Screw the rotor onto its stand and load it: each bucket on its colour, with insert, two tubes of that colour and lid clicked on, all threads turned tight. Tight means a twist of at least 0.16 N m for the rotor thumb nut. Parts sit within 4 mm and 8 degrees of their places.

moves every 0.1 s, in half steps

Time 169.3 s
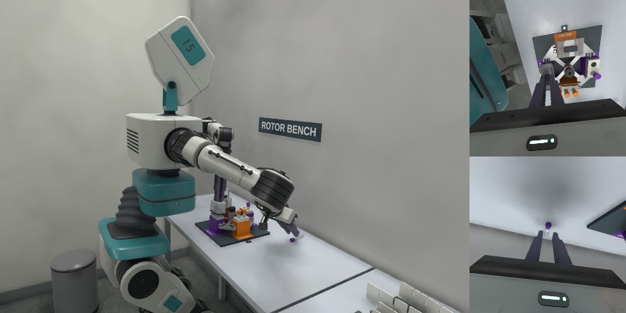C510 R560624526550571549430500572026e523550423 L485598542494599488584512553011e466531621

R502526501e470558489
R501526498e465562491 L501502498
R501522496500502500500e469550493 L499502497
R501514496e480530497 L498502495
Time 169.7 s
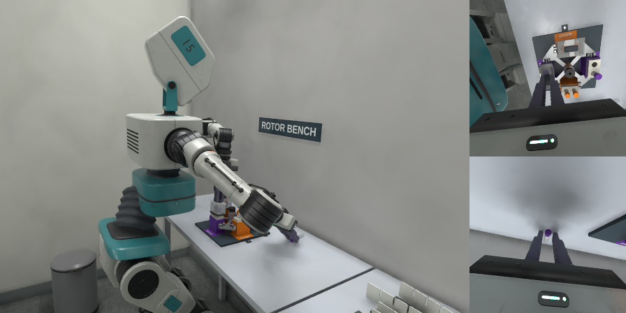C510 R560629526550571549430500572026e516562421 L485599541494599488584512553011e466532621

L498500495503500499500
R500502500 L500500496505500498500
L500502496508500496500
L498506495510500495500
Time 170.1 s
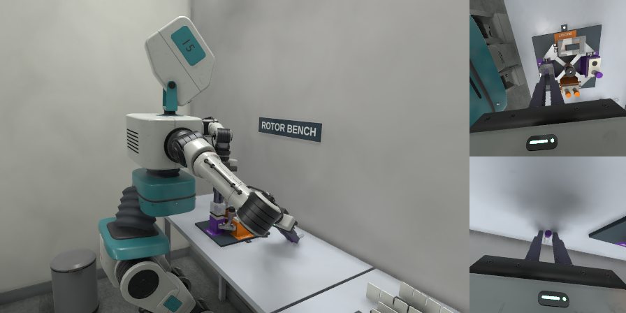C510 R560630526551571549430500572026e515563421 L484600540496600493584508553011e468530619

L496506494513500494500
L498506495511500493500
L499506497508500495500
L498506499
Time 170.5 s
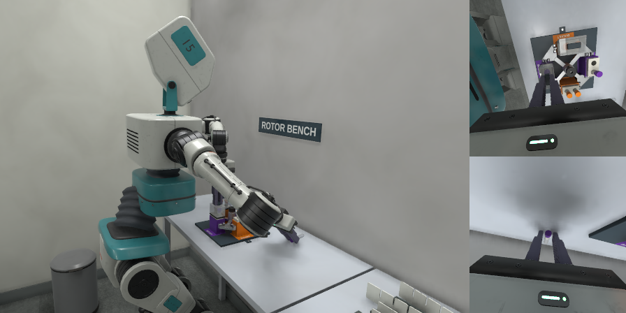C510 R560630526551571549431500572026e515563421 L484601539500600500584500554011e471528613

hold
L500502500
hold
hold
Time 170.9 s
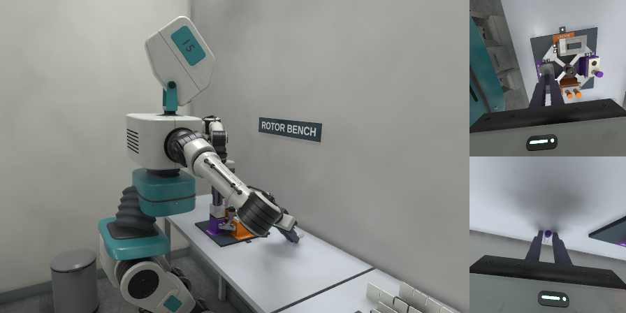C510 R560630526551571549431500572026e515563421 L484602539500600500584500554011e471528613

hold
L500504500
L500510500
L500516500
